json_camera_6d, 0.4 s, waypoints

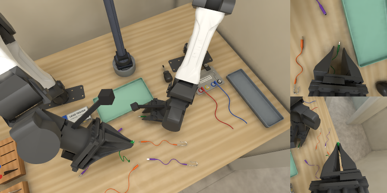R -40 109 412, 76 48 44, 18 49 -85, 6. L -3 76 704, -42 38 83, 1 -91 42, 26. Camera 687, -2 -41 -91
{"right": {"position": [-0.040, 0.109, 0.412], "rotation": [0.622, -0.730, -0.283, 0.183, 0.488, -0.854], "gripper": 0.006}, "left": {"position": [-0.003, 0.076, 0.704], "rotation": [-0.907, -0.187, -0.378, 0.013, -0.908, 0.419], "gripper": 0.026}}

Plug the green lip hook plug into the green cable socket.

{"right": {"position": [-0.040, 0.108, 0.412], "rotation": [0.621, -0.730, -0.285, 0.184, 0.489, -0.852], "gripper": 0.000}, "left": {"position": [-0.003, 0.074, 0.705], "rotation": [-0.907, -0.188, -0.377, 0.013, -0.908, 0.419], "gripper": 0.005}}
